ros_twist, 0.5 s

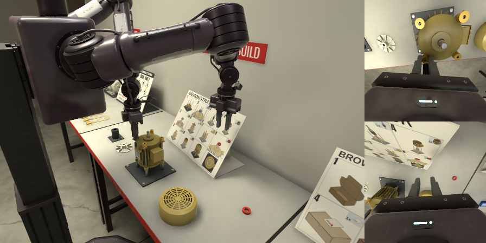R 537 -239 242, 1 0 -100, 24 -97 0, 27. L 271 9 175, 0 0 -100, -22 -98 0, 17. Base. Camera -85 -749 635, 57 70 -43, 78 -62 2

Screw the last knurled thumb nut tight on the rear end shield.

right_twist: {linear: {x: 0.000, y: 0.000, z: 0.000}, angular: {x: 0.00, y: 0.00, z: 0.00}}
right_gripper: {position: 0.027}
left_twist: {linear: {x: 0.000, y: 0.001, z: -0.001}, angular: {x: 0.00, y: -0.01, z: 0.00}}
left_gripper: {position: 0.032}
cmd_vel: {linear: {x: 0.000, y: 0.000}, angular: {z: 0.000}}
